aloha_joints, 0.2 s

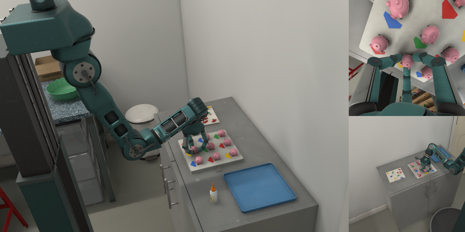R joints -16 11 98 41 -102 107, 411 171 38, 0 0 -100, 20 -98 0, 26, tips 0 -21 152, 20 11 152, -18 10 152. Torso joints 706. Base. Camera 251 -992 943, 7 84 -53, 98 -15 -11
[-0.286, 0.199, 1.716, 0.715, -1.782, 1.859, 0.18, 0.000, -0.021, 0.152, 0.020, 0.011, 0.152, -0.018, 0.010, 0.152, 0.706, 0.000, 0.000, 0.000]

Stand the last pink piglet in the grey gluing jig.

[-0.285, 0.199, 1.711, 0.714, -1.777, 1.854, 0.19, 0.000, -0.022, 0.152, 0.021, 0.012, 0.152, -0.019, 0.010, 0.152, 0.706, 0.000, 0.000, 0.000]
